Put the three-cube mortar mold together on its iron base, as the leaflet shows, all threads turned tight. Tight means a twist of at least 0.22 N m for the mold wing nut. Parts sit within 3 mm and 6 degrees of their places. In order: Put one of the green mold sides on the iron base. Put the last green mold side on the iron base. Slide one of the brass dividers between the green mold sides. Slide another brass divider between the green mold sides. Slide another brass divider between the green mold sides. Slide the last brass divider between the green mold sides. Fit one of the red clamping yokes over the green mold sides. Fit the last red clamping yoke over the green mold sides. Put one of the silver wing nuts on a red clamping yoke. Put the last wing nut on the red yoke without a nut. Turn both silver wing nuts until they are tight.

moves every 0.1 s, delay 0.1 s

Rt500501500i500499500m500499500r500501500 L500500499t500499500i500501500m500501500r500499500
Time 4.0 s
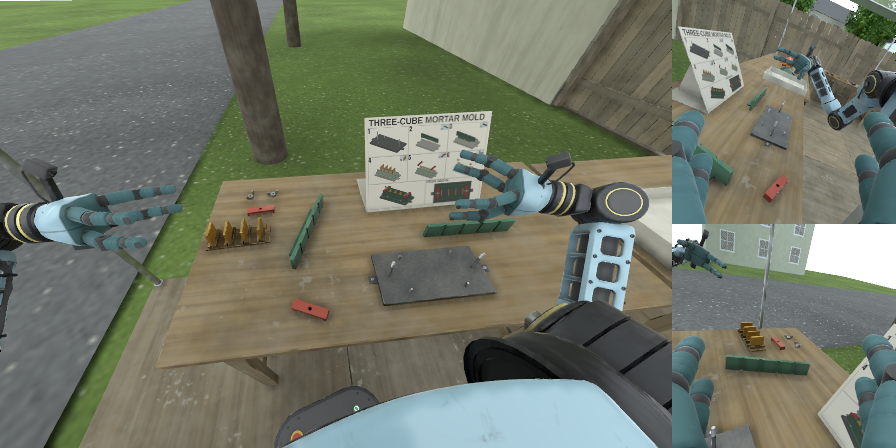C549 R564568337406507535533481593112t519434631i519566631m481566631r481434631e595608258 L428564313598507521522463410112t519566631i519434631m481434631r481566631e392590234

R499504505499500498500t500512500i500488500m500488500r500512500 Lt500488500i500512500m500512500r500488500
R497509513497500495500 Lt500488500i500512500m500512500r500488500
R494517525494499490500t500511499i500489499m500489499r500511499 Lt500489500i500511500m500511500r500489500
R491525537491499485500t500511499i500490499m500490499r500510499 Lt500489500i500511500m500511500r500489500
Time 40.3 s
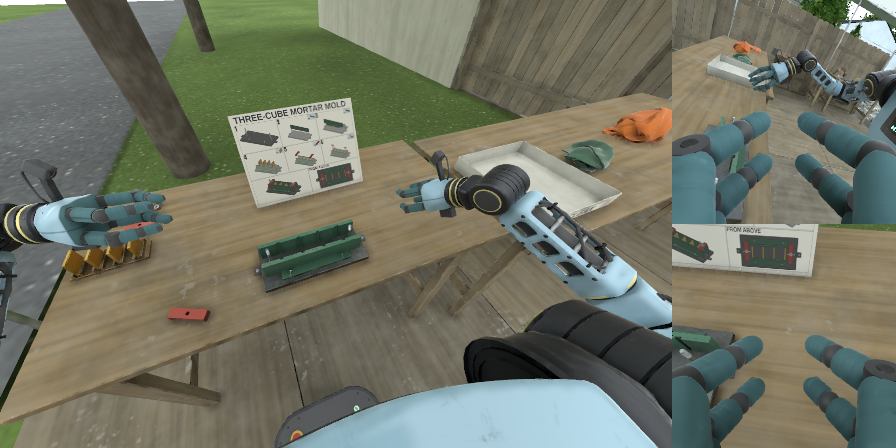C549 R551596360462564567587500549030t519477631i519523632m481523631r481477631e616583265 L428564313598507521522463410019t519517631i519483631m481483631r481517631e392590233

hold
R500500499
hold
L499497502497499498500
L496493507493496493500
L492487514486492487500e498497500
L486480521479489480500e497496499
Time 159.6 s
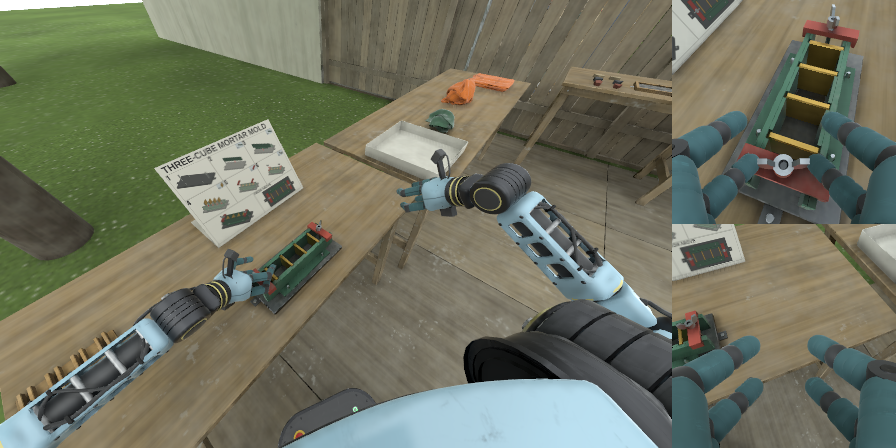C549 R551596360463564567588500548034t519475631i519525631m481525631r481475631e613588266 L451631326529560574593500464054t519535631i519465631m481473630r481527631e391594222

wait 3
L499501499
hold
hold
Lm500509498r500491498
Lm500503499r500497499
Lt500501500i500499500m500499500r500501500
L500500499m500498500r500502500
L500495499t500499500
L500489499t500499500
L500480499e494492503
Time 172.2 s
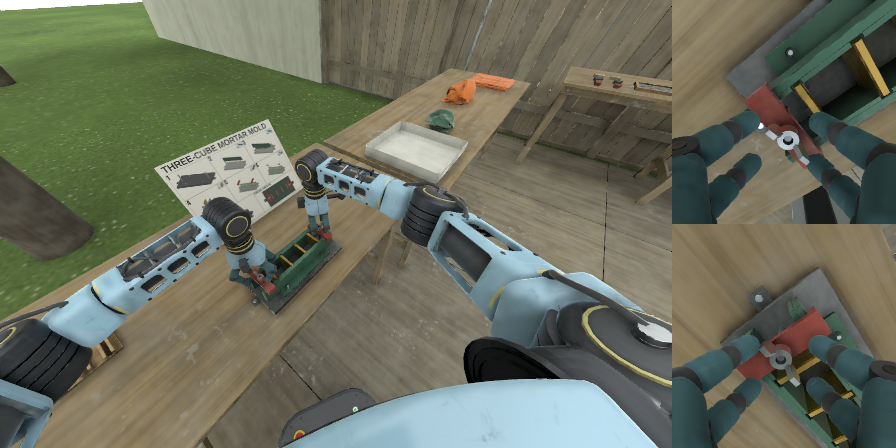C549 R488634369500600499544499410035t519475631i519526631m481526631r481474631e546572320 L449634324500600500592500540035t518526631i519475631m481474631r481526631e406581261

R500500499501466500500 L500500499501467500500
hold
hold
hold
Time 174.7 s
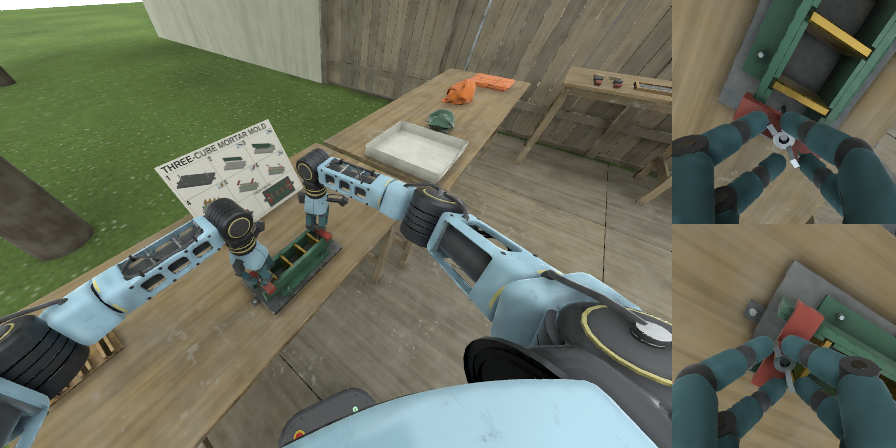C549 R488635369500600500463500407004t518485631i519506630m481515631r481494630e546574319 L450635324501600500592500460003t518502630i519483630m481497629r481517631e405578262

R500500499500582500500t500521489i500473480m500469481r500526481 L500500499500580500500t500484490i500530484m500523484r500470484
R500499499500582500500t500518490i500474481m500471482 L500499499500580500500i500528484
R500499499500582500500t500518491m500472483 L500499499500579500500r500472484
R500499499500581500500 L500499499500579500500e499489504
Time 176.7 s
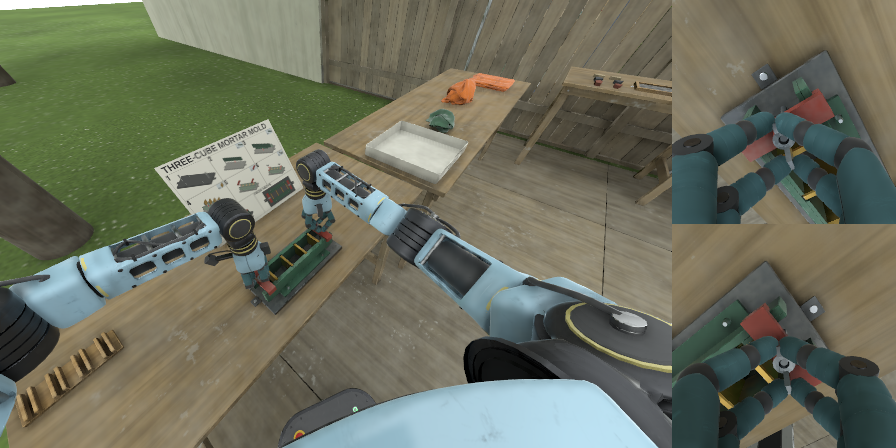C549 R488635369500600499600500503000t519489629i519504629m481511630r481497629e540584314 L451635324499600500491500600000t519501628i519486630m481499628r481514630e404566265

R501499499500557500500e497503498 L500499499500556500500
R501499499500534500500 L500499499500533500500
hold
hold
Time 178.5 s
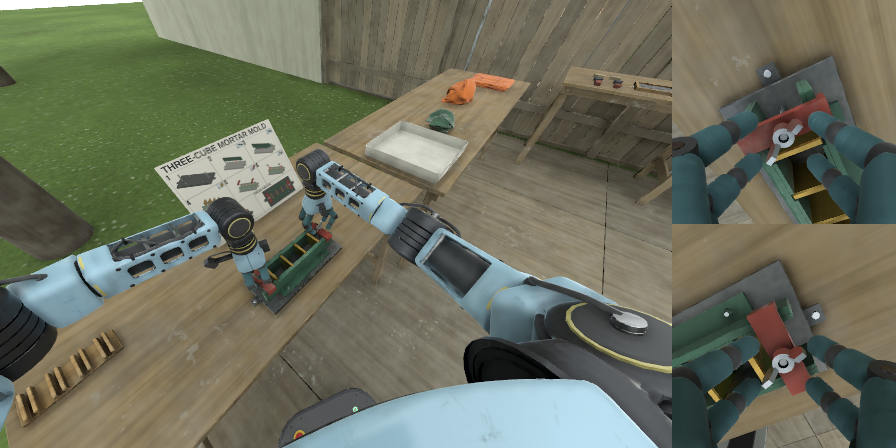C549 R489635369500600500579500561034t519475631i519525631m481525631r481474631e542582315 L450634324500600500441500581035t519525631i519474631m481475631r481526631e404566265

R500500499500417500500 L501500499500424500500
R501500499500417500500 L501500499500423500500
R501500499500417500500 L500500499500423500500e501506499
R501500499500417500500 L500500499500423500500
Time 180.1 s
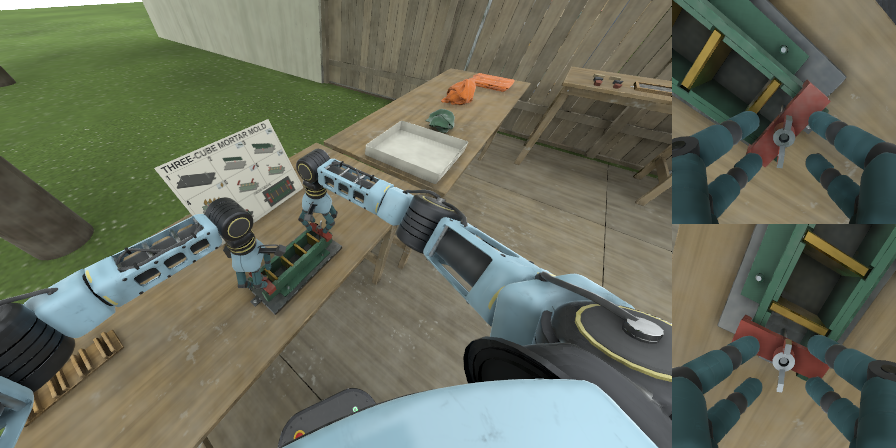C549 R488635370500600500402500521034t519475631i519525631m481525631r481474631e545577318 L451635324500600500500500400035t519525631i519474631m481475631r481525631e404573263

hold
R500500498500501500500t500504500i500495500m500495500r500504500 L500500499500501500500t500495500i500505500m500505500r500495500
L499500499
Rt500504500i500495500m500495500r500504500 L499501499500502500500t500495500m500505500r500495500
R501500498500501500500t500504500i500495500m500495500r500504500 Lt500495500i500504500m500505500r500495500
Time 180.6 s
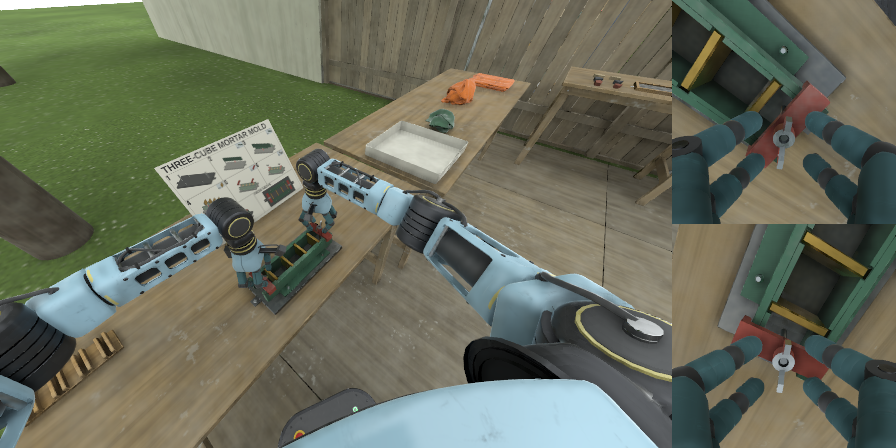C549 R488635369500600500402500522027t519478631i519521631m481521631r481478631e545577318 L450635324500600500499500400027t519521631i519478631m481479631r481522631e404573263

Rt500504500i500495500m500495500r500504500 Lt500495500i500504500m500505500r500495500
R501500498500501500500t500504500i500495500m500495500r500504500 L500500499t500495500i500504500m500505500r500495500
Rt500504500i500495500m500495500r500504500 Lt500495500i500504500m500505500r500495500
Rt500504500i500495500m500495500r500504500 Lt500495500i500504500m500505500r500495500
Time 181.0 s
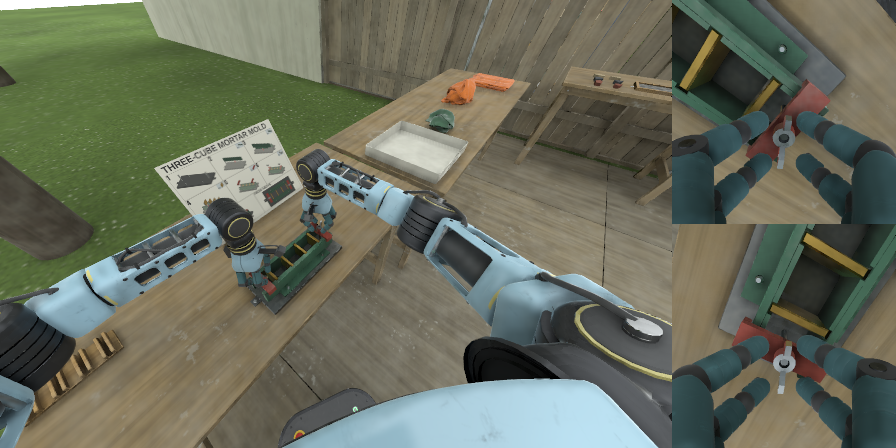C549 R489635369500600500403500522017t519483631i519516631m481516631r481482631e545577318 L450635324500600500498500400017t519515631i519482631m481484631r481516631e404573263

R500500499t500504500i500495500m500495500r500504500 Lt500495500i500504500m500505500r500495500
R500500499500501500500t500504500i500495500m500495500r500504500 Lt500495500i500504500m500505500r500495500
Rt500504501i500501500m500495500r500504501 L500500499500501500500t500500499i500504500m500501500r500495500
R501500499500505500500t500504501i500501500m500495500r500504501 L500500499500505500500t500501500i500504501m500499500r500495500
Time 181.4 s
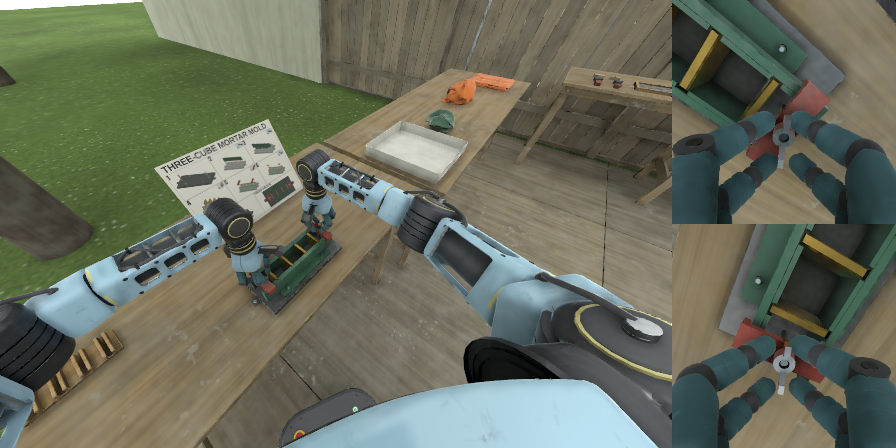C549 R488635369500600500403500523008t519488631i519512631m481510631r481486631e545577318 L450635324500600500498500400008t519511632i519487631m481489631r481510631e404573263

R501500499500525500500t500504500m500495500r500505500e500499501 L501500499500523500500i500504500r500495500
R501500499500548500500t500506500r500506500 L501500499500544500500i500505500r500496500
R500500499500568500500t500503499i500495498m500495498r500505498 L501500499500562500500i500505500r500500499
R500500499500578500500t500509495i500484493m500484491r500514492 L501500499500571500500t500495498i500506497m500507497r500493496e500492503
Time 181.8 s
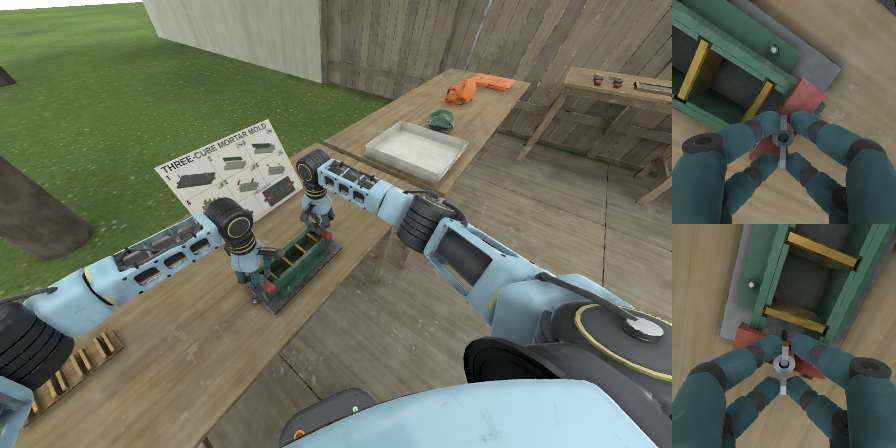C549 R489635369500600500413500549004t518493632i519513631m481508632r481490632e545577318 L450635324500600499472499404005t519512632i519491631m481487631r481507632e404572264

R500501499500581500500t500515491i500474486m500473483r500525485 L500500499500575500500t500487494i500518490m500520491r500481490
R501500499500583500500t500519488i500471482m500468477r500530480 L500500499500576500500t500481490i500527482m500529483r500471482
R501499499501583500500m500469478 L500499499500576500500t500481489i500529480m500530481r500469479
R501499499500583500500i500473483 L500499499500576500500e499491502
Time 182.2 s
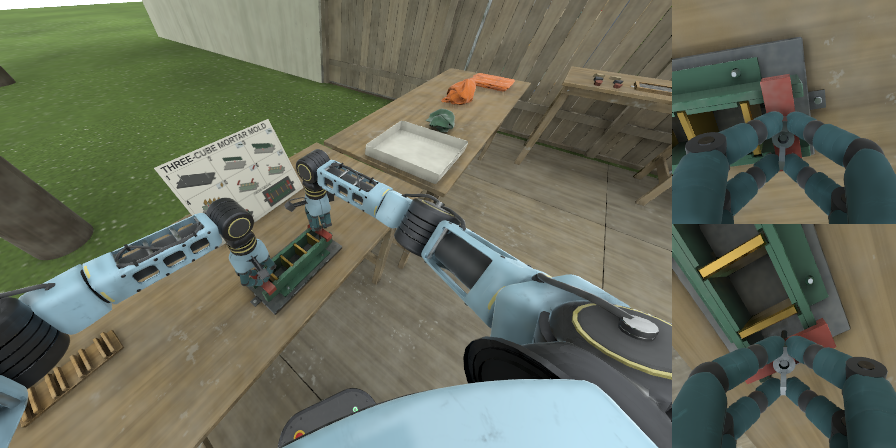C549 R488635369500600500480500598000t519494630i519509630m481506631r481492630e544580316 L450635324500600499412500452000t519508630i519493630m481491630r481505630e404570264

R501499498500583500500 L500499499500576500500
R501499498500584500500e497505497 L500499498500576500500i500529480
R501499498500584500500 L500499498500576500500t500483491
R501499498500584500500 L500499498500577500500
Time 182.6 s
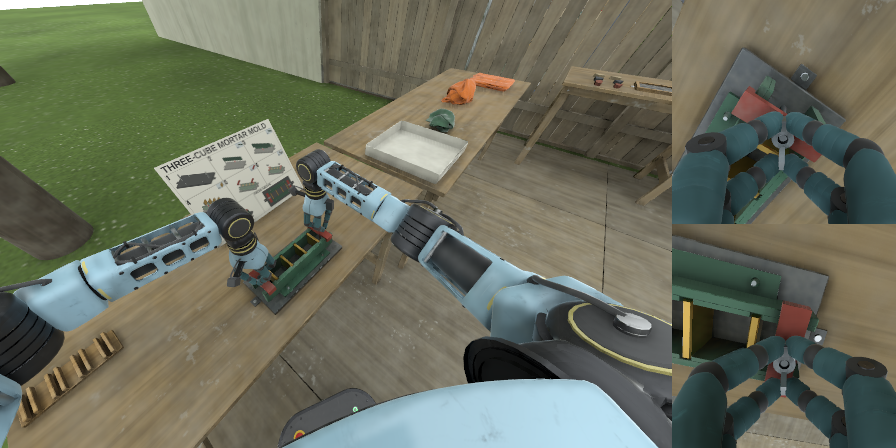C549 R488635369500600500563500578000t519494630i519509630m481506631r481492630e543582315 L450635324500600500404500529000t519507629i519493630m481491630r481505630e404568264

R501499498500583500500 L500499498500577500500
R501499498500583500500 L500499498500576500500e500492502
R501499498500583499500 L499499498500576500500
R501499498500579499500 L499499498501576500500
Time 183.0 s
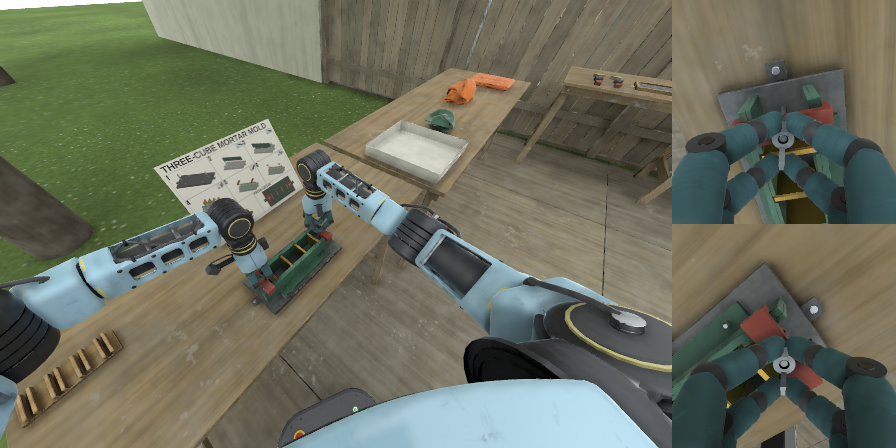C549 R488635369499600500600501501000t519494630i519508630m481506631r481492630e541584313 L451635324500600500455500589000t519508629i519493630m481491630r481505630e404566265

R500499497500559499500 L499499498501576500500
R500499498500535500500 L499499498501573501500
L499499498500554501500
L499499499500532501500
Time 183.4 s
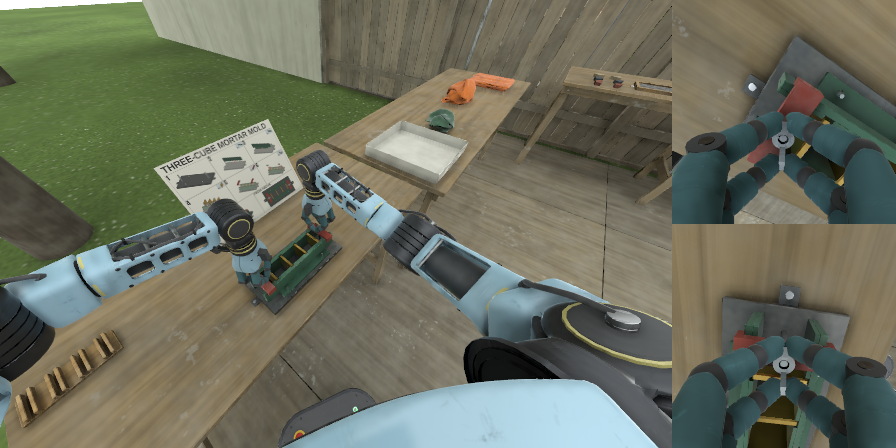C549 R488635369500600500583500444000t519494630i519508630m481506631r481492630e539585312 L451635324500600500532500595000t519508629i519493630m481491630r481505630e403565265

L499499499500514500500
hold
hold
hold
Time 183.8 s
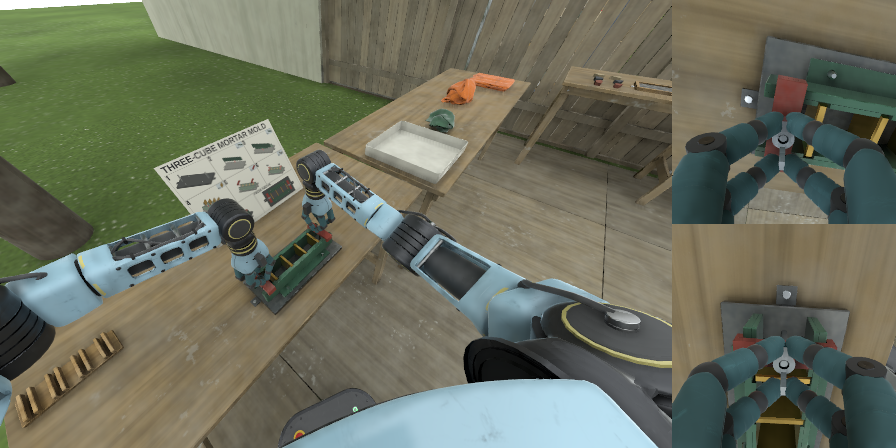C549 R488635369500600500581500442000t519494630i519508630m481506631r481492630e539585312 L451635324500600500550500587000t519508629i519493630m481491630r481505630e403565265

R500499497t500514492i500479488m500476485r500523486 L498498499t500487494i500522487m500523487r500476485
R500499497501500499500t500505498i500493497m500491496r500508496 Lt500496498i500508496m500508496r500491496
Rt500499500i500501500m500501500r500499500 Lt500501500i500499500m500499500r500501500
R499499497501496499500t500497500i500503500m500503500r500497500 L498498498501495501500t500503500i500497500m500497500r500503500
R499499497500476500500t500496500i500505500m500505500r500496500e504496504 L498498499501476501500t500504500i500495500m500495500r500504500e499497500
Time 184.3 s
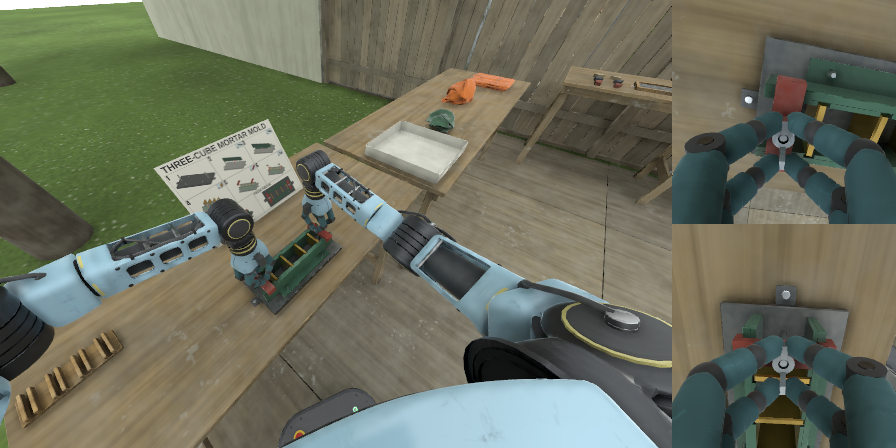C549 R488635369500600500581500442002t519492630i519510630m481508631r481490631e539586312 L450635324500600500550500587002t519510630i519492631m481489630r481507631e403565265

R500499498500452500500t500483500i500518501m500520500r500484500 L499499498501453500500t500516500i500483500m500484500r500519499
R500499499500433500500i500516501m500517500r500482500 L500500499500434500500t500518500m500487500
R501500499500423500500i500510501m500512500r500488500 L500500499500424500500m500491500r500513500
R500499499500420500500i500503500r500497500 L500500499500421500500t500503500i500495500e502503501
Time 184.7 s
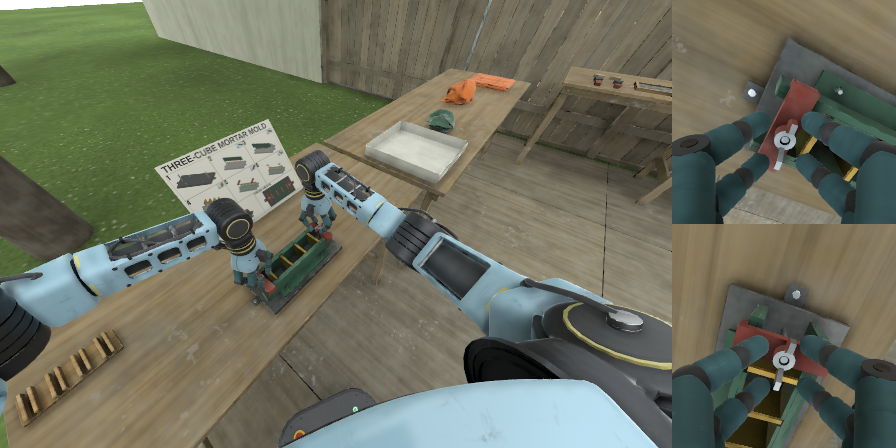C549 R488635369501600501599499485032t519476630i519524631m481523631r481475631e541584314 L450635324500600501506499600033t519526630i519478631m481477631r481523631e403565265

R500500499500419500500t500499501 L500500499500420500500t500498500
R501500499500418500500 L501500499500420500500
R501500499500418500500 L501500499500420500500
R501500500499418500500 L501500499500419500500
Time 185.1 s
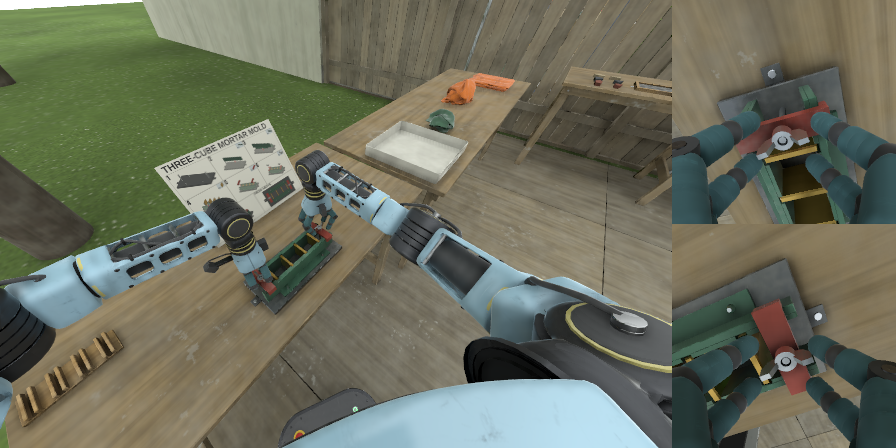C549 R488635369500600501576499565035t519474631i519525631m481525631r481474631e543582315 L450635324499600500429500570035t519526630i519475631m481475631r481526631e404567265

R501500499499418500500e504490506 L500500499500419500500e501506499
R501500499499418500500 L500501499500419500500
R500499499500418500500 L500500499500420500500
R500499499500418500500 L500500499500420500500
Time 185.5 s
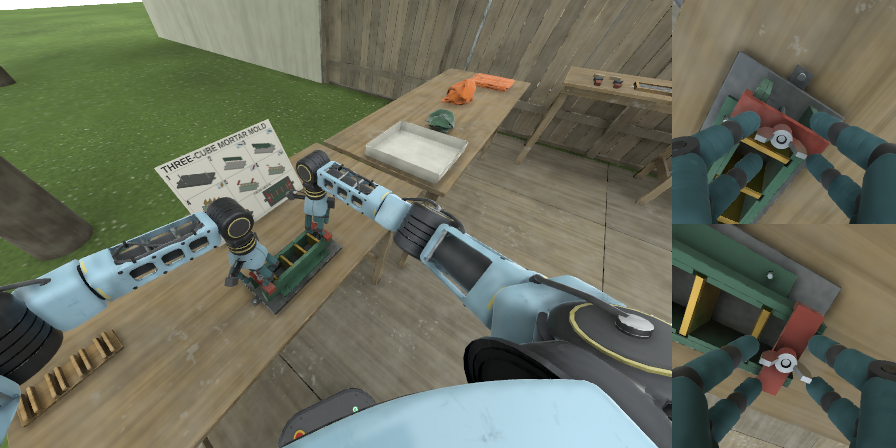C549 R488635369500600500499500600035t519474631i519525631m481525631r481474631e545579317 L450635324499600499400499493035t519526630i519475631m481475631r481526631e404569264

R500499499500418500500 L500500499500420500500e500507497
R501500499500418500500 L500500499500419500500
R501500499499418500500 L500500499501419500500
R501500499499418500500 L500500499501419500500
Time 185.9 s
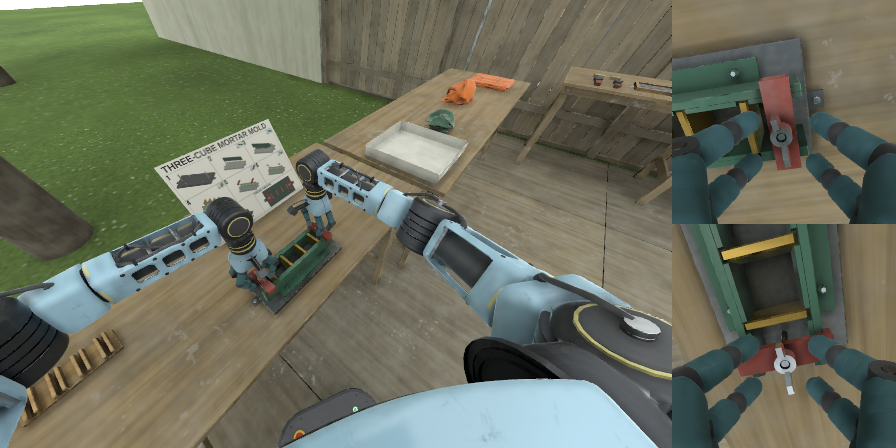C549 R488635369500600500423500564035t519474631i519525631m481526631r481474631e545578318 L450635324500600499440499420035t519526630i519475631m481475631r481526631e404571264

R500500499500418500500 L500500499500419500500e500507497
R500500499500418500500 L500500499500420500500
R500500499500418500500 L501500499500420500500
R500499499500418500500e500491503 L501500499500420500500
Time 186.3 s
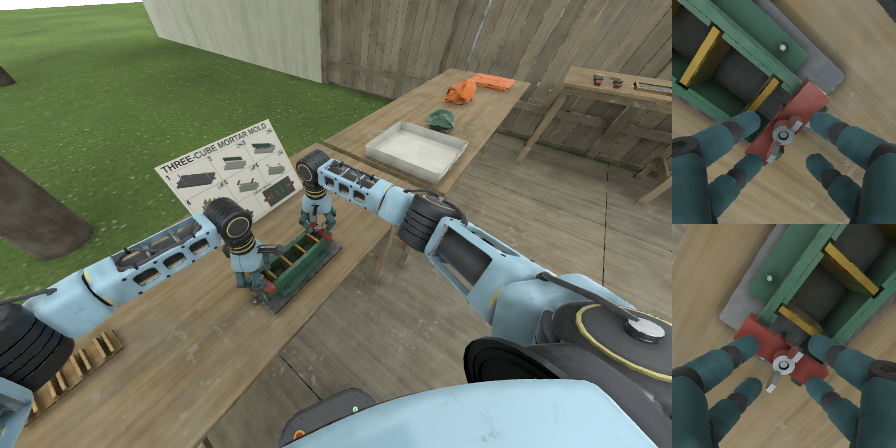C549 R488635369500600500402500482035t519474631i519525631m481526631r481474631e545576318 L450635324501600499521499402035t519526630i519475631m481475631r481526631e404574263

R500499499500418500500 L500500499501419500500
R501499499500419500500 L500500499501419500500
R501500499500419500500 L500500499500419500500e502509497
R501500499500418500500 L501500499500420500500
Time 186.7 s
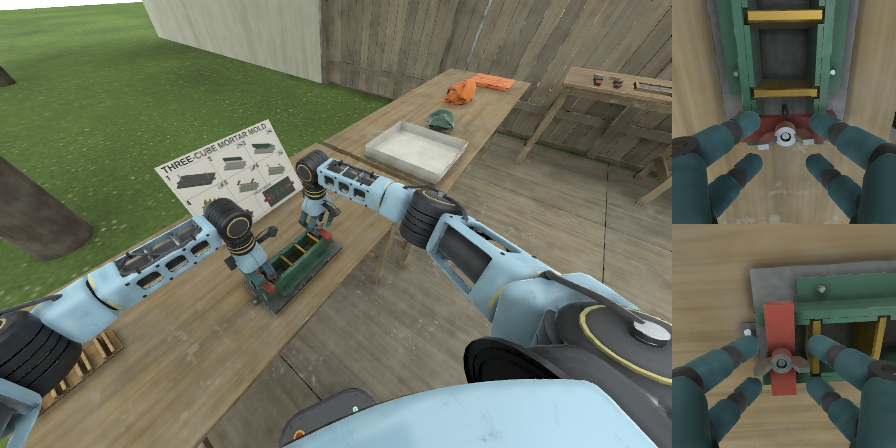C549 R488635369500600499450500414035t519474631i519525631m481526631r481474631e546574319 L450635324501600500587499451035t519526630i519475631m481475631r481526631e405578262

R500500499500418500500 L501500499500420500500
R500500499500418500500 L501500499500420500500
R500499499500422500500 L500500499500423500500e505511498
R500500499500442500500 L500500499500443500500
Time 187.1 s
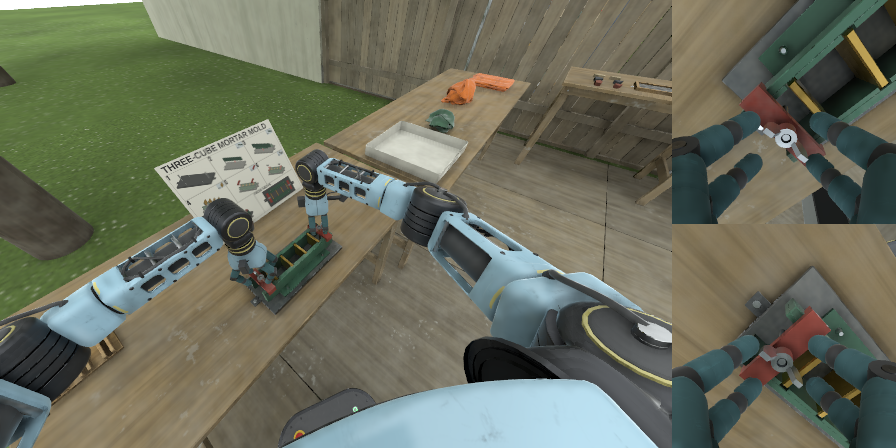C549 R488635369501600500533499406035t519474631i519525631m481526631r481474631e546573319 L450635324501600500594499533035t519526630i519475631m481475631r481526631e406581261

L500500499500466501500
R501500499500485500500
hold
hold
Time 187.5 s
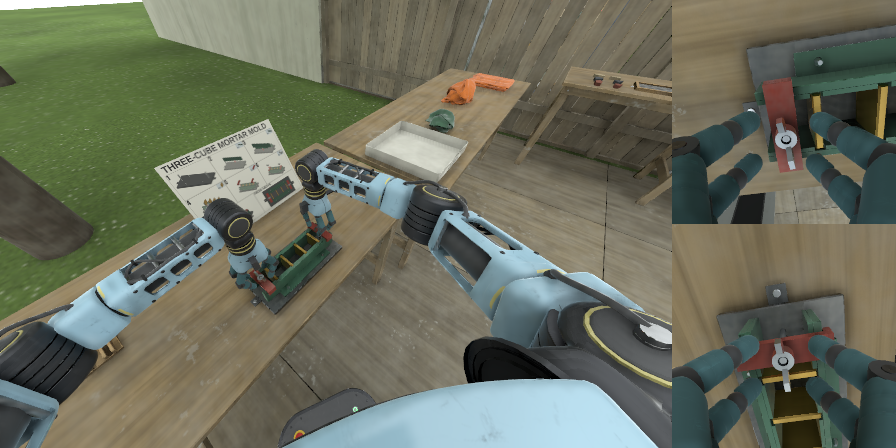C549 R488635369501600500567499426035t519474631i519525631m481526631r481474631e546572320 L450635324500600500574500567035t519526630i519475631m481475631r481526631e407582261

R500500499
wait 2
R500500500501501500500t500506500i500495500m500494500r500505500 L501501499t500496500i500504500m500504500r500495500
R501500501 L502502499500501500500
Rt500506500i500495500m500494500r500505500 Li500504500r500495500
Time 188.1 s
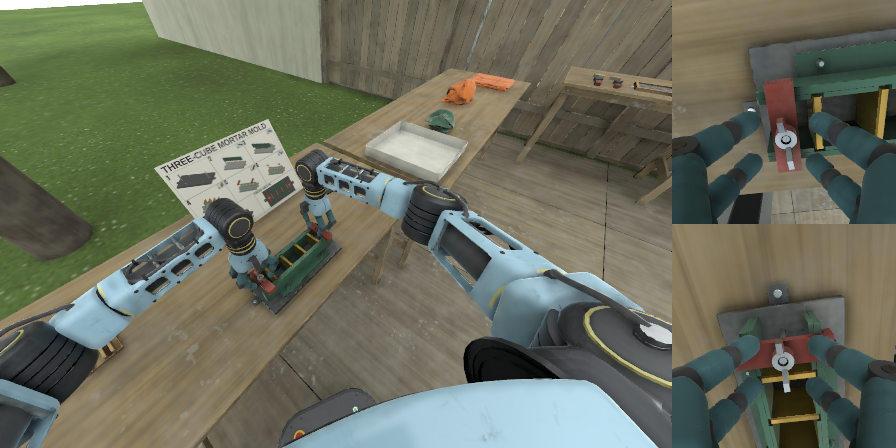C549 R488635369501600500567500426030t519477631i519523631m481523631r481476631e546572320 L450635324500600500574500567032t519524630i519477631m481477631r481524631e407582261

R501500500500501500500t500506500i500495500m500494500r500505500 L502501499t500497500i500504500m500504500r500495500
Rt500506500i500495500m500494500r500505500 L501500499500501500500t500497500i500504500r500495500
Rt500506500i500495500m500494500r500505500 Lt500497500i500504500m500504500r500495500
R500500499500501500500t500506500i500495500m500494500r500505500 Lt500497500i500504500m500504500r500495500
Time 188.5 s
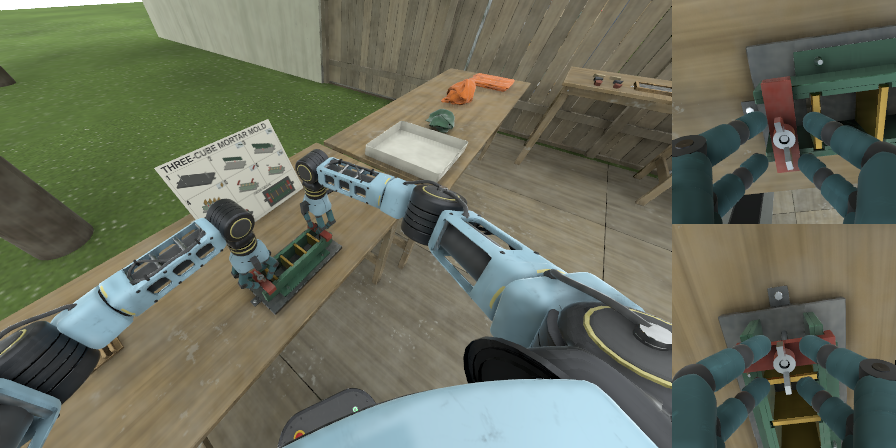C549 R488635369501600500567500425017t519485631i519517631m481516631r481482631e546572320 L451635324500600500575500567023t519520630i519481631m481481631r481518631e407582261

Rt500506500i500495500m500494500r500505500 Lt500497500i500504500r500495500
Ri500495500m500494500r500505500 Lt500497500i500504500m500504500r500495500
Rt500500499i500495500m500500499r500505500 L500500499500501500500t500497501i500504501m500504501r500501500
Ri500495500r500505500 Lt500497501i500504501r500501500
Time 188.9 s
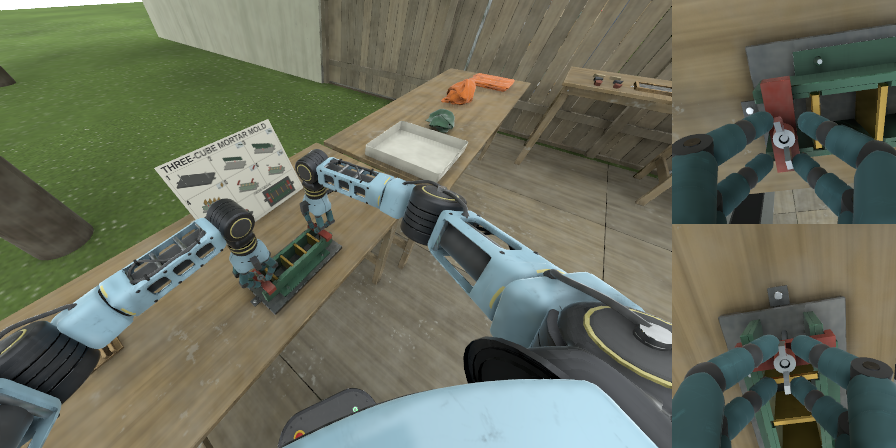C549 R488635369501600500566500425006t519490632i519512631m481511632r481488631e546572319 L451635324500600500575500566015t519517630i519485631m481485631r481514631e407582261

R500500499500505500500i500495500r500505500 L500500499500505500500t500496500i500499500m500504500
R500500499500525500500i500495500r500505500e499498500 L501500499501524500500t500495500m500505500
R501500499500548501500t500503499i500495498m500495498r500505498 L501501499500546500500t500495500m500505500
R501500499500566500500t500512495i500484491m500482492r500516491 L500501499500565500500t500495500m500505500
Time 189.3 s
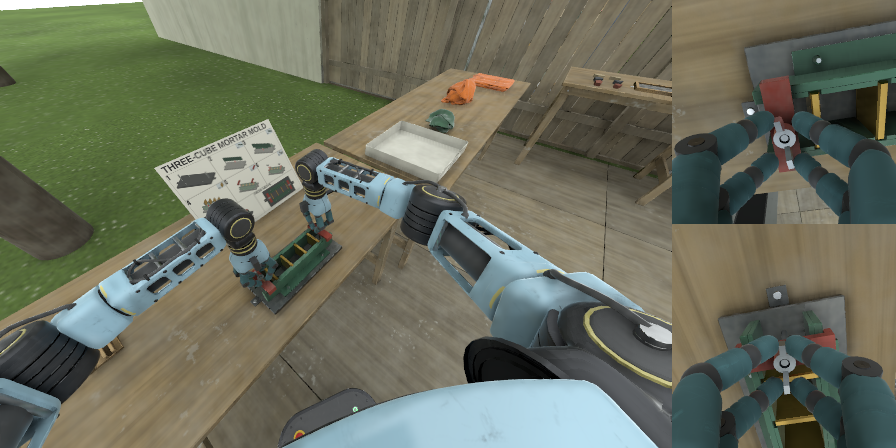C549 R488635369501600500557500418003t519488631i519507631m481513631r481494631e545572320 L451635324500600501582500557011t519512631i519484632m481490631r481516632e407581261

R501500499500576500500t500519490i500475483m500471484r500525483 L500501499500574500500t500495500m500505500e495488503
R500500499500579500500t500521488i500472480m500469481r500527480 L500500499500578500500t500495500m500504500
R500499499500581500500t500520489i500473481r500527481 L500500499500579499500t500498499i500506498m500504498r500493498
R500499499500581500500t500519490 L500500499500580500500t500493495i500517493m500513492r500483493
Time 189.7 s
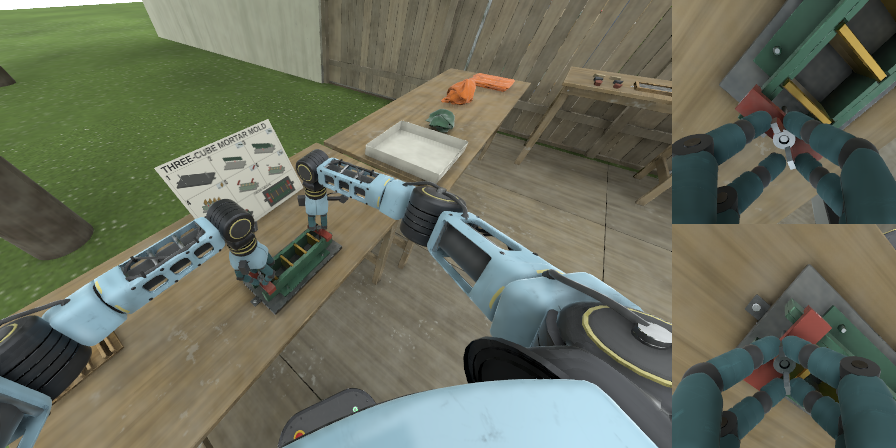C549 R489635369501600500483500401000t519491630i519505630m481510630r481496630e545574319 L451635324500600501599500485006t519506631i519483632m481495631r481516632e405578262

R500499499500582500500 L500500499500580500500t500487491i500527486m500522485r500473486
R500499499500582500500e498502499 L500499499500580500500t500484490i500531482m500527480r500469481e498488504
R500499499500581500500 L501499499500580500500i500528483r500470482
R500499499500581500500 L501498499500580500500i500528484
